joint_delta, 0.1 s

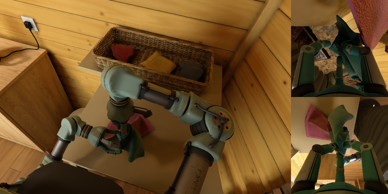R joints 95 19 -74 113 149 -132 -8, 400 -40 308, 0 0 -100, -88 47 0, 5, tips 0 -9 145, 14 8 141, -3 6 146. L joints 9 3 -7 109 114 -106 -118, 389 -34 128, 0 -98 -21, 100 0 0, 41, tips 0 17 147, 29 -17 147, -30 -17 147. Torso joints 348. Base. Camera 118 -174 874, 60 13 -79, 29 -95 7

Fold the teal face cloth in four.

R500500500500501500500527t500531477i475485481m537474457 L500497499498496501498501i500500500m500500500 B500500500
